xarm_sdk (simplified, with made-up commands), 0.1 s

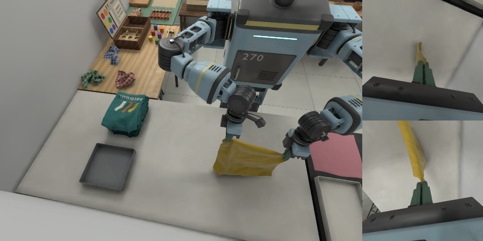R 504 -132 1089, 20 -1 -98, 98 0 20, 2. L 507 125 1007, 19 -1 -98, 98 1 19, 3. Base. Camera 837 -239 1741, -50 -13 -86, -19 98 -3
right.set_servo_cartesian([504.1, -132.2, 1088.8, 168.4, 0.3, 89.8])
right.set_gripper_position(18)
left.set_servo_cartesian([506.9, 125.0, 1007.1, 169.0, 0.6, 90.3])
left.set_gripper_position(23)
base.move(0.0, 0.0, 0.0)

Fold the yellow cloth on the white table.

right.set_servo_cartesian([474.4, -131.5, 1078.0, 171.9, 0.3, 89.8])
right.set_gripper_position(22)
left.set_servo_cartesian([483.4, 124.5, 997.2, 172.5, 0.6, 90.3])
left.set_gripper_position(37)
base.move(-0.1, 0.1, 0.0)
